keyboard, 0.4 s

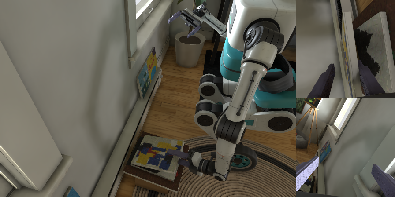R 179 449 1086, -59 7 -80, -76 -37 53, 128. L 126 913 564, -77 34 54, 33 94 -12, 52. Camera 1148, 0 67 74, 100 0 0

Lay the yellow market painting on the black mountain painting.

L> d19 f21 s14 k3 l7 x1
